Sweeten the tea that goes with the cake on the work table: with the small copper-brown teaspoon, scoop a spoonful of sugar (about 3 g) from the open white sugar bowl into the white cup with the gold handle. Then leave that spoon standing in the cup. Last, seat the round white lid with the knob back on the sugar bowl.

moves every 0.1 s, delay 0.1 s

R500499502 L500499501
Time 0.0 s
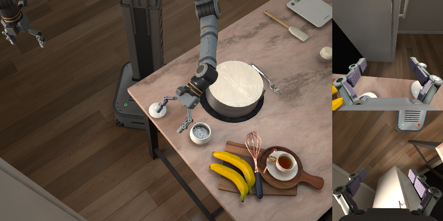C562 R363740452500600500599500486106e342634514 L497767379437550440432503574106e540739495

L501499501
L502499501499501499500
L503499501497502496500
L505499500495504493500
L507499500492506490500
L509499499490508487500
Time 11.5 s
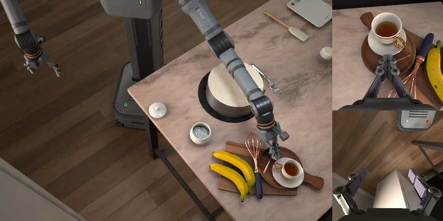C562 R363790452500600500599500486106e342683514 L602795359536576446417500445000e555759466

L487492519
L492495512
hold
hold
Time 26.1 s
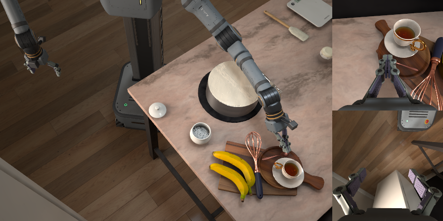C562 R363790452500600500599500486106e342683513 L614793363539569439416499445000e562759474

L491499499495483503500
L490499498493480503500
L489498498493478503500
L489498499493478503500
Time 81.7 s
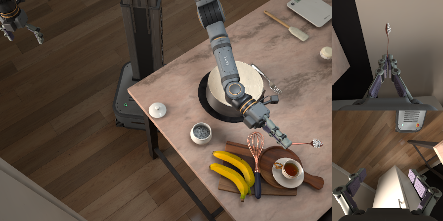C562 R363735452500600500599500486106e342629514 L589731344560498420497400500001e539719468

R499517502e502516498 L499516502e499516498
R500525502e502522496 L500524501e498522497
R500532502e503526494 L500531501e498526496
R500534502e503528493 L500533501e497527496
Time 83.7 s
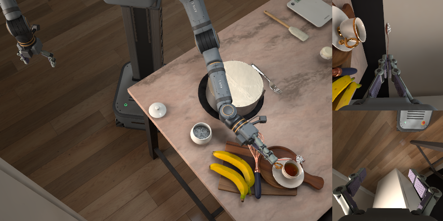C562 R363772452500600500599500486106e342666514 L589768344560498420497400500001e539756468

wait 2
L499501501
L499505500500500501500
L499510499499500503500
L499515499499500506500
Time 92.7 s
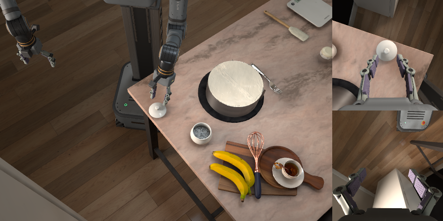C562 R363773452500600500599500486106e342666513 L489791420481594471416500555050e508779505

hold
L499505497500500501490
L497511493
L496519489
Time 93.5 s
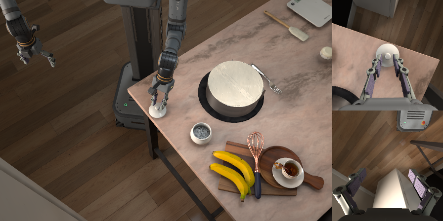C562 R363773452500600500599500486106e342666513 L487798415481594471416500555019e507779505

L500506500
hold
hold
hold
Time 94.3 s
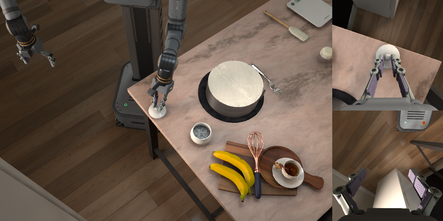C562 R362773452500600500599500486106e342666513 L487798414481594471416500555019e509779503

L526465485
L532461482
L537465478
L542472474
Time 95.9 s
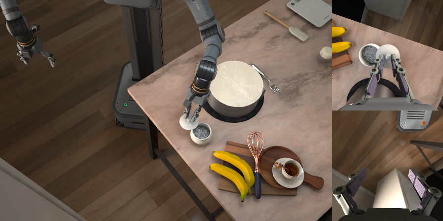C562 R363772452500600500599500486106e342666514 L520781393481594471416500555019e546762481

hold
L500500502
hold
hold
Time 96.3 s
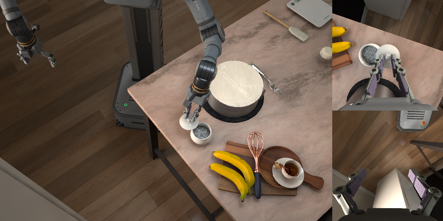C562 R363772452500600500599500486106e342666513 L520781393481594471416500555019e546762481

hold
L503498499
L507498496
L514497491
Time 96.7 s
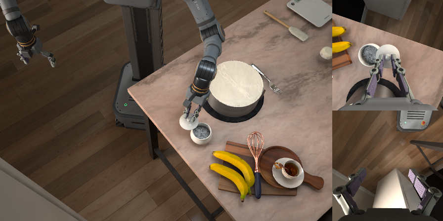C562 R363772452500600500599500486106e342666513 L520781393481594471416500555019e547762481

L519497487
L524497484
L526497483
L524499485
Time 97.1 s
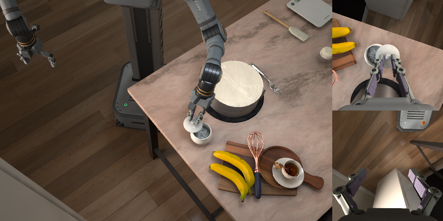C562 R363772452500600500599500486106e342666514 L526780388481594471416499555019e548758478

L519500488
L513502492
L508502496
L504501498
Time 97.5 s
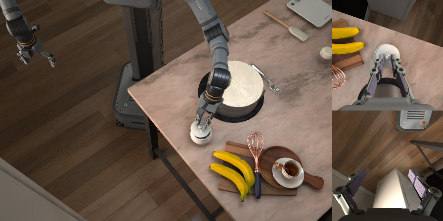C562 R363772452500600500599500486106e342666514 L532781384480594471416499555019e549757476

L502500500
hold
hold
hold
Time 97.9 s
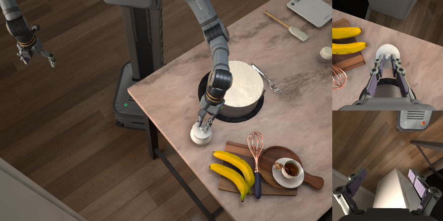C562 R363772452500600500599500486106e342666514 L533781383481594471416500555019e549756476

L500501502
L500503502
L500505502
L500505502
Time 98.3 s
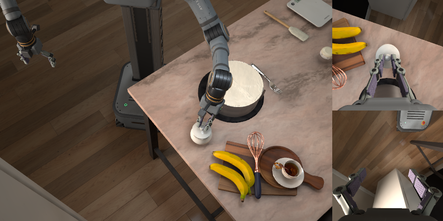C562 R363772452500600500599500486106e342666514 L533782384481594471416500555019e549757476

L500505501
L500505501
L500506501
L500505501
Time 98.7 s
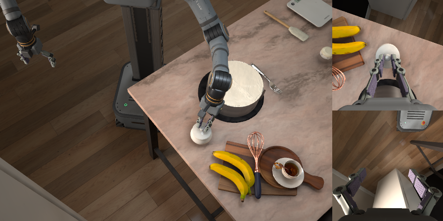C562 R363772452500600500599500486106e342666514 L533784384481594471416500555019e549757477

L500499501
hold
hold
hold
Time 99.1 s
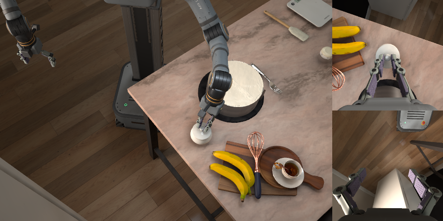C562 R363773452500600500599500486106e342666513 L533784384481594471416500555019e549757477

hold
hold
L500499502500500500531
hold
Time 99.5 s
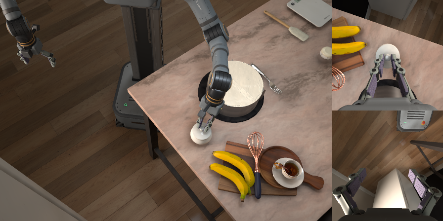C562 R363772452500600500599500486106e342666514 L533784384481594471416500555019e549757477

hold
hold
hold
hold
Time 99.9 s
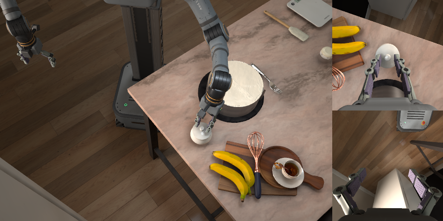C562 R363772452500600500599500486106e342666514 L533784384481594471416500555042e549757477

hold
hold
hold
L500498501
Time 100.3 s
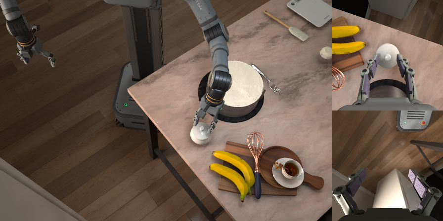C562 R363772452500600500599500486106e342666514 L533784384481594471416500555050e549757477

L501494502
L502488503
L504479506
L505469509
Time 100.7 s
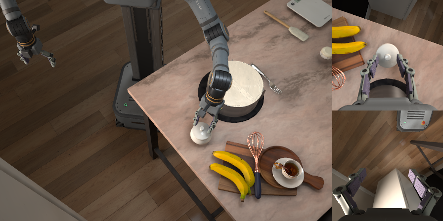C562 R363772452500600500599500486106e342666513 L533782384481594471416500555050e550756477

L507461512
L509455515
L509457515
L507465513
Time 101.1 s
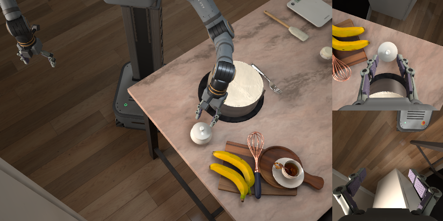C562 R363772452500600500599500486106e342666514 L535770387481594471416500555050e557751477

L505476509
hold
hold
hold
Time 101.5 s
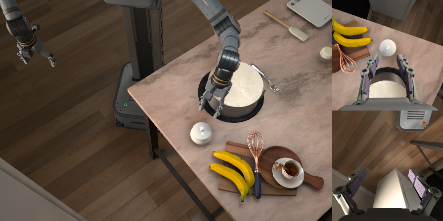C562 R363772452500600500599500486106e342666513 L537763390481594471416500555050e559748477

hold
hold
hold
hold
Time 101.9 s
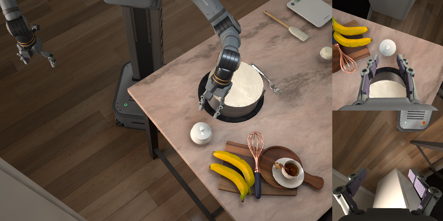C562 R363772452500600500599500486106e342666513 L537763390481594471416500555050e559748477

hold
hold
hold
hold
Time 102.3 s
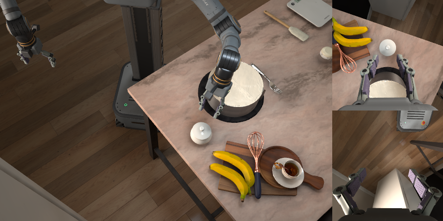C562 R363772452500600500599500486106e342666513 L537763390481594471416500555050e559748477

hold
hold
hold
hold
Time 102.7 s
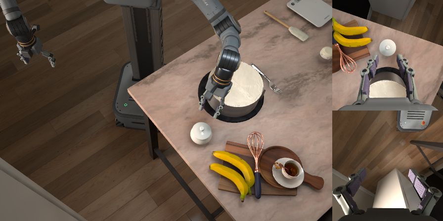C562 R363772452500600500599500486106e342666513 L537763390481594471416500555050e559748477

hold
hold
hold
hold
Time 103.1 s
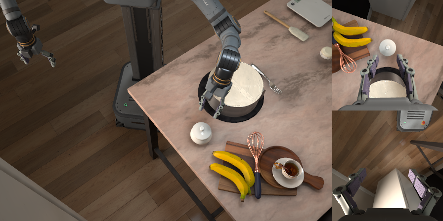C562 R363772452500600500599500486106e342666513 L537763390481594471416500555050e559748477

done
